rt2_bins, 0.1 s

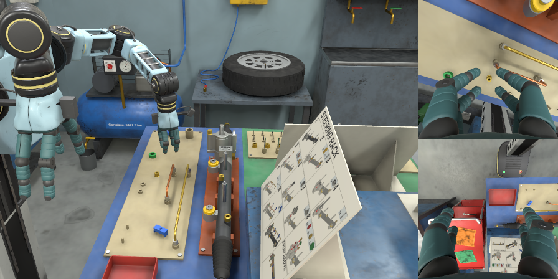R 308 -361 411, 0 0 -100, 0 100 0, 112, tips 19 -66 131, 19 66 131, -19 66 131, -19 -66 131. L 388 255 109, 1 0 -100, 36 -93 0, 25, tips 19 21 131, 19 -21 131, -19 -20 131, -19 20 131. Base. Camera 594 -893 757, -5 88 -47, 100 6 0

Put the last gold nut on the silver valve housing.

0 128 128 128 128 128 128 0 128 128 128 128 128 128 128 128 128 128 128 128 119 123 117 127 128 147 197 128 128 128 128 128 128 128 128 128 128 128 128 128 128 128
